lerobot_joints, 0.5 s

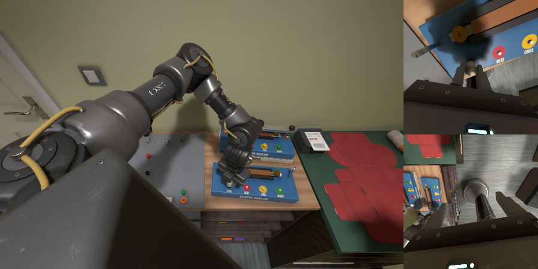R joints 154 42 -119 129 -75 45 -152, 371 -290 1365, 0 0 -100, -61 -79 0, 110. L joints 87 19 -126 108 -56 -13 -5, 435 168 932, 0 0 -100, -1 -100 0, 24. Torso joints 901. Head 40 49. Camera 112 49 1594, 51 42 -75, 64 -77 0
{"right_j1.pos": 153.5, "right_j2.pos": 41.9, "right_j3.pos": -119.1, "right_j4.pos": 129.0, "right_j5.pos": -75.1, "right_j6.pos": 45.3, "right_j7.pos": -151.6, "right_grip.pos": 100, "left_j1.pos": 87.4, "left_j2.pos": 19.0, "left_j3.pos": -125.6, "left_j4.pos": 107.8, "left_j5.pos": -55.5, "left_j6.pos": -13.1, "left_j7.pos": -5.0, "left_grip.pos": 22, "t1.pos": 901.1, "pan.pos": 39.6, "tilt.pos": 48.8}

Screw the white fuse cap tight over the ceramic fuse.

{"right_j1.pos": 153.6, "right_j2.pos": 42.0, "right_j3.pos": -118.9, "right_j4.pos": 129.3, "right_j5.pos": -75.0, "right_j6.pos": 45.2, "right_j7.pos": -151.3, "right_grip.pos": 100, "left_j1.pos": 88.0, "left_j2.pos": 18.6, "left_j3.pos": -126.9, "left_j4.pos": 108.2, "left_j5.pos": -54.5, "left_j6.pos": -12.9, "left_j7.pos": -70.4, "left_grip.pos": 17, "t1.pos": 902.2, "pan.pos": 39.5, "tilt.pos": 48.8}
